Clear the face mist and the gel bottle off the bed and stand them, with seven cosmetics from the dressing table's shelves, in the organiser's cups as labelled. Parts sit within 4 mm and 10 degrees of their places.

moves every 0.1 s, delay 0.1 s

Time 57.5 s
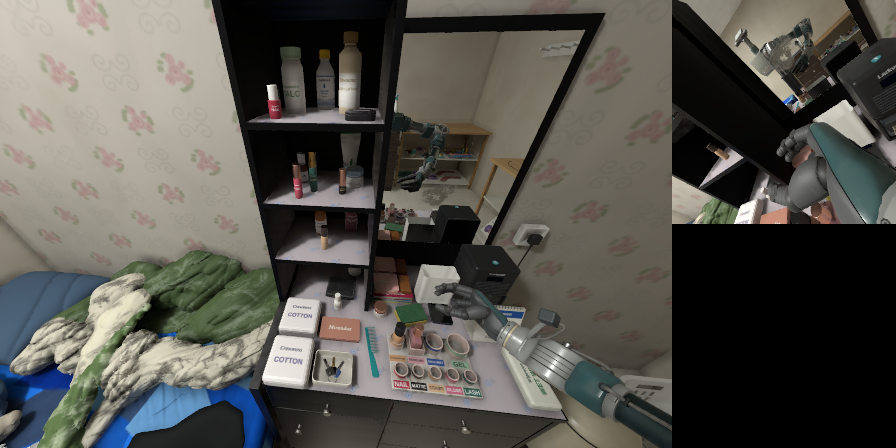C534 R564619342409519536537503593038t515520625i524573626m506574626r490541566l478539560e618580229 E485534

R452456511500507497500
R451457510499506497500
R451459510499506496500e496515538
R453461509499506496500e498503549
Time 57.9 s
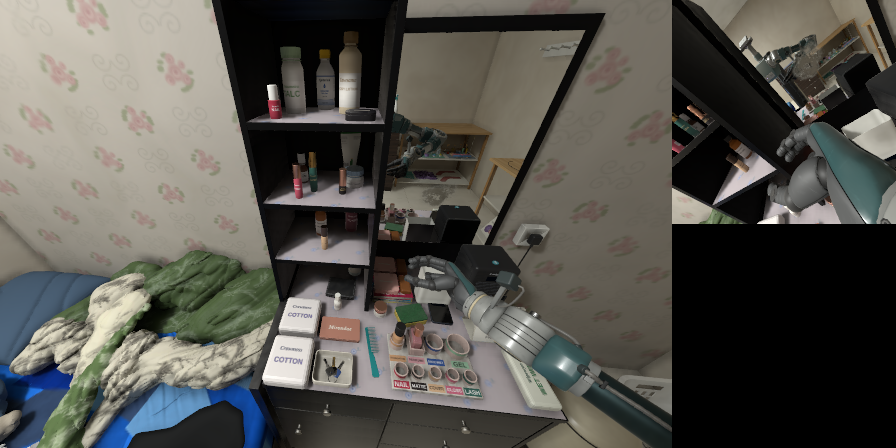C534 R543600348413523544546502589038t515520625i524573626m506574626r490541566l478539560e616589235 E485534

R464469506499505497500e499494544
R476479503500504499500e500489532
R482484501500503499500e500486526
R483485501500502499500e501482525
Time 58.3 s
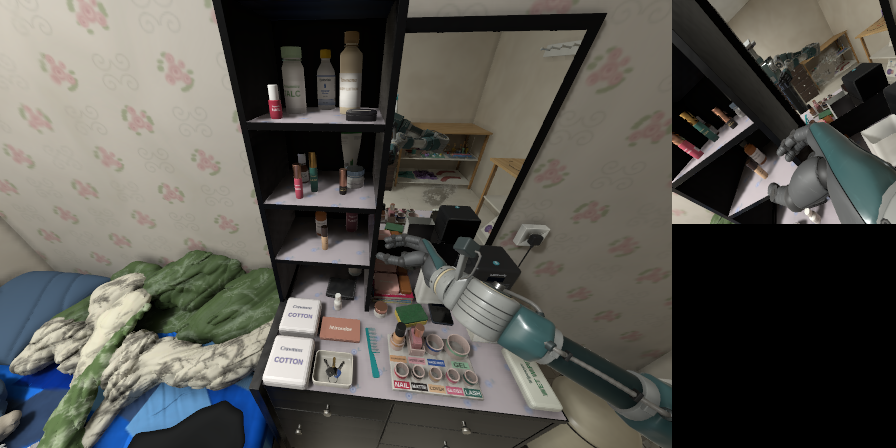C534 R528587351418527550552501585038t515520625i524573626m506574626r490541566l478539560e616588253 E485534

R483485502500502499500e499481526
R483486502500502499500e496490524
R482484501500502499500e491504524
R481483501500502499500e486516526
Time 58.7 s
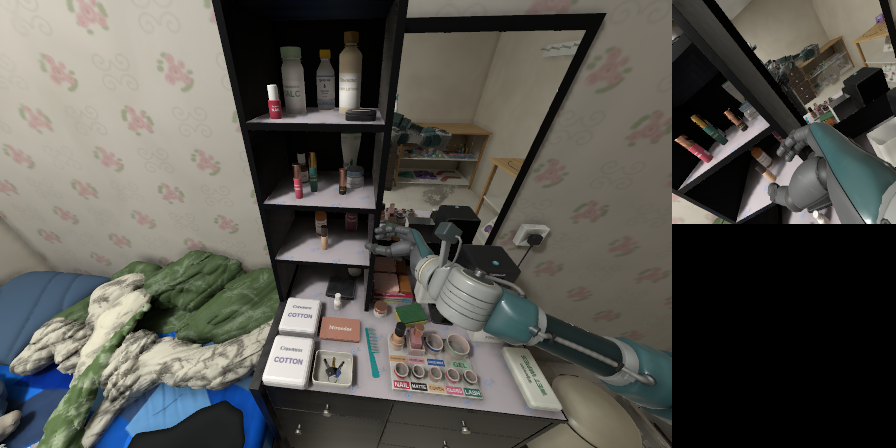C534 R522581353420528553555500583038t515520625i524573626m506574626r490541566l478539560e615581265 E485534

R480483501500502499500e481522528
R480483501499502498500
R480482501499502498500
R476478501500503499500
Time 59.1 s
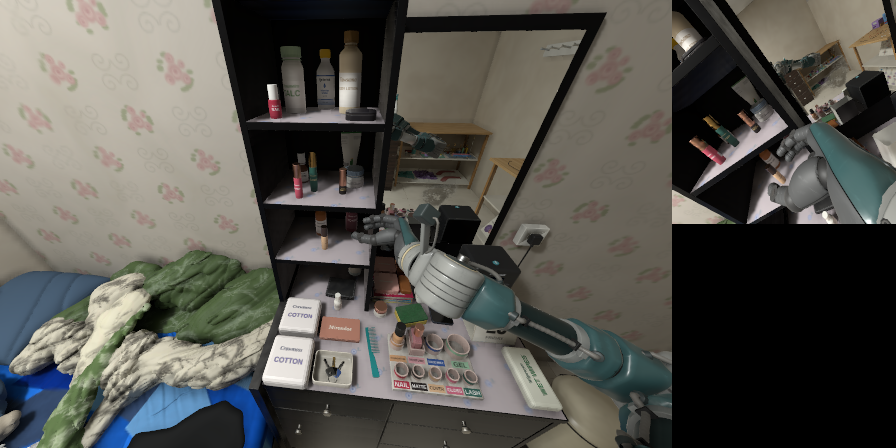C534 R514574354422530555558500581038t515520625i524573626m506574626r490541566l478539560e607590278 E485534

R468470502500505498500
R461463502499506497500
R455458502499506497500e430485562
R453455501499506497500e428471555
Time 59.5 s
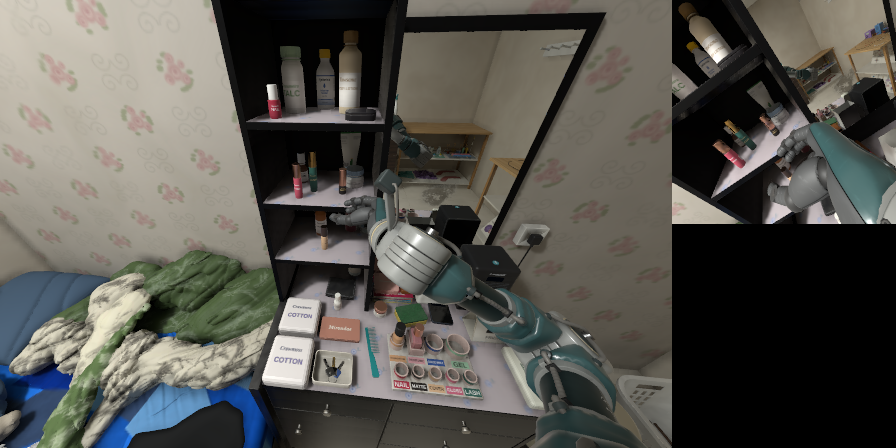C534 R501562355427533560563499577038t515520625i524573626m506574626r490541566l478539560e585596300 E485534

R454452499499507497500e428461546
R456451499499507497500e431455534
R460455499498506497500e448446522
R464460500498505498500e476431513
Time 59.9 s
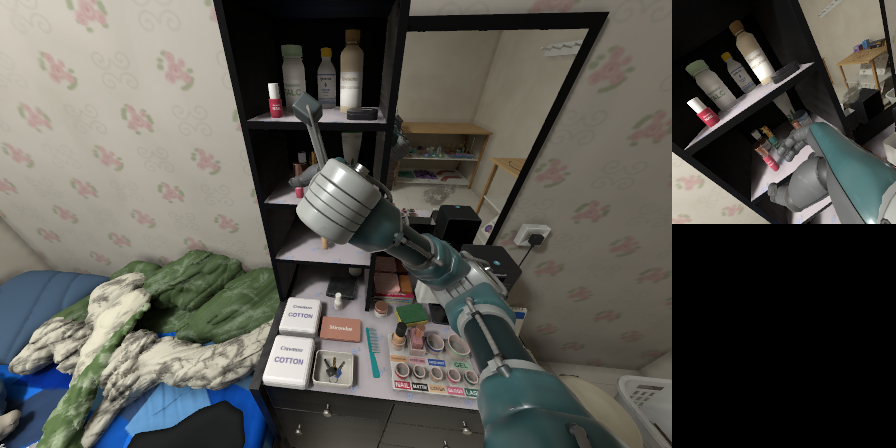C534 R482542357435538566570498571038t515520625i524573626m506574626r490541566l478539560e554580321 E485534

R468460501499506498500
R469454504499507498500e479424497
R468452508498506497500e476431492
R477458513498505498500e477454491
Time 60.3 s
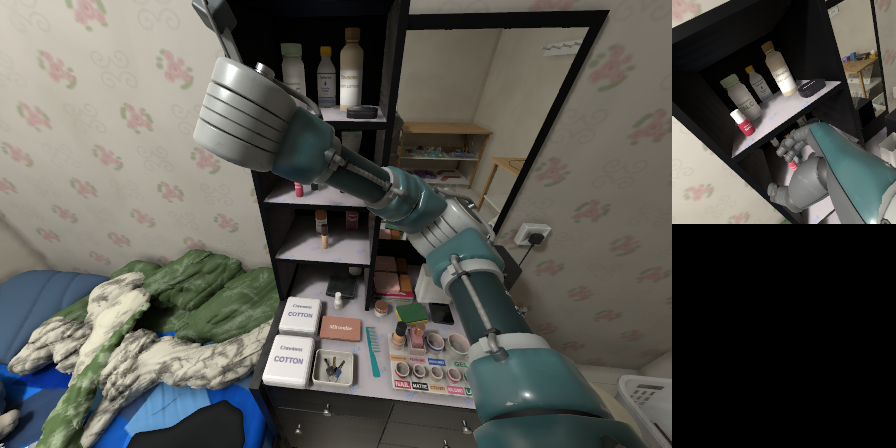C534 R467524359443542570577497564038t515520625i524573626m506574626r490541566l478539560e541548324 E485534

R489470520499504499500e485476493
R504482528500502499500
R512492530
R513497525
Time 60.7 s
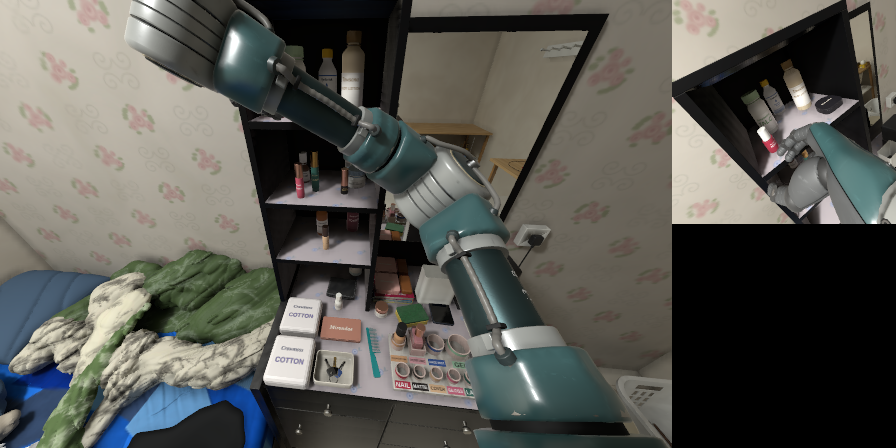C534 R463511368449546573581496559038t515520625i524573626m506574626r490541566l478539560e536535321 E485534

R508499516
hold
hold
hold
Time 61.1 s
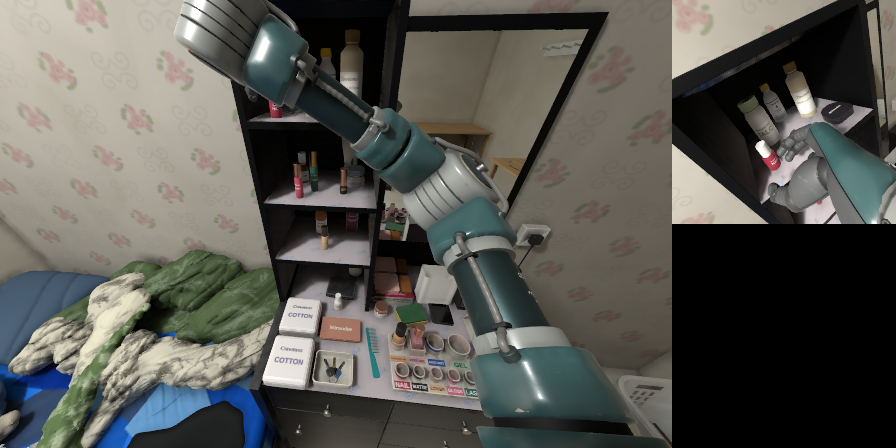C534 R467510376449545573580496559038t515520625i524573626m506574626r490541566l478539560e538536321 E485534

R499500499
R500500502
R503499508
R504499514500501500500
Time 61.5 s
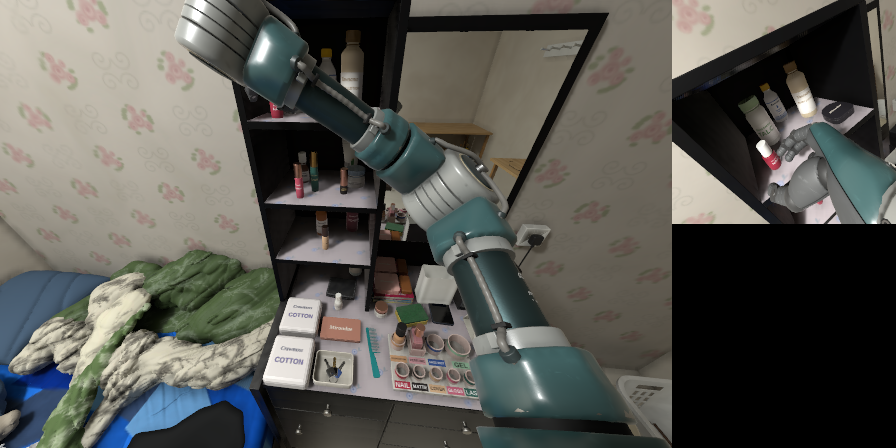C534 R467510376449545573580496559038t515520625i524573626m506574626r490541566l478539560e538536322 E485534

R504499518
R501499520
R498499521
R495499519e496498499
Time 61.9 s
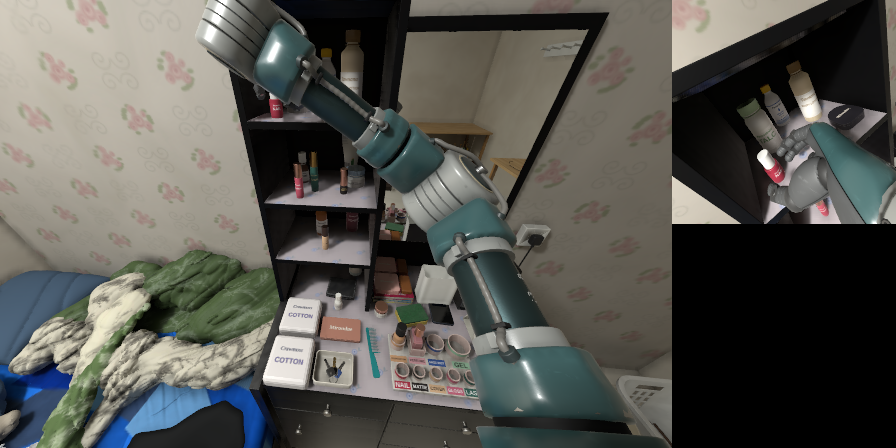C534 R469510385449545573581496559038t515520625i524573626m506574626r490541566l478539560e538537322 E485534

R492499516
R493499511
R495499504
hold
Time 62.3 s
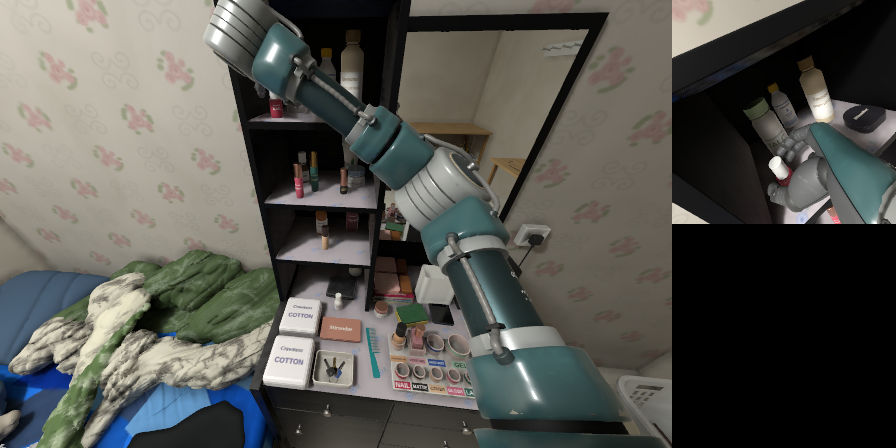C534 R467510392449545573581496559038t515520625i524573626m506574626r490541566l478539560e535536321 E485534

hold
hold
hold
hold
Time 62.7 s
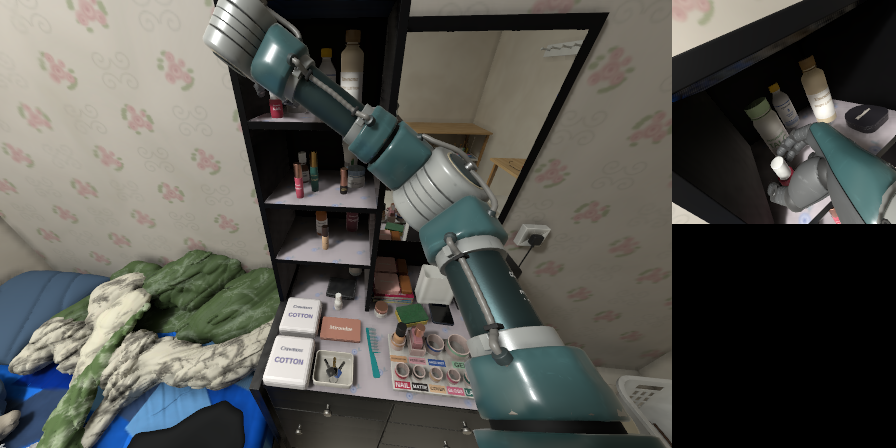C534 R466510393449545573581496559038t515520625i524573626m506574626r490541566l478539560e535536321 E485534

R499500497
hold
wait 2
Rt500505500i500495500m500495500
Ri500494500
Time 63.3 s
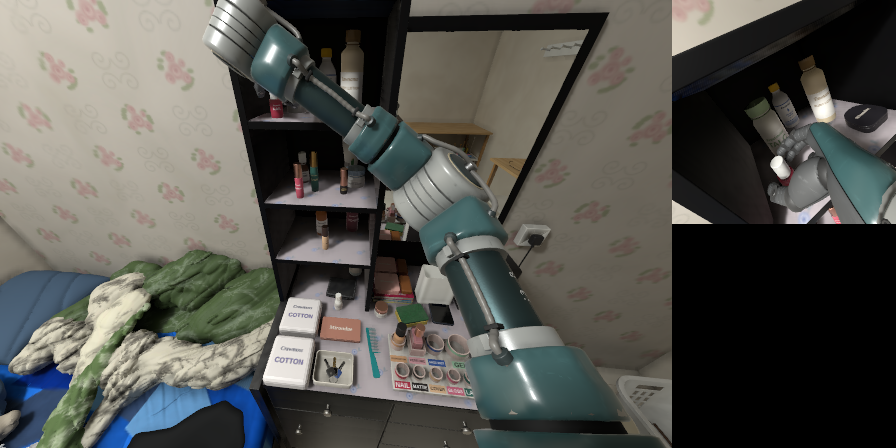C534 R466510392449545573581496559038t515520625i524573626m506574626r490541566l478539560e535536321 E485534

R499499498t500505500i500494500m500494500
Rt500505500i500494500m500494500
Rt500505500i500494500m500494500
Rt500505500i500494500m500494500
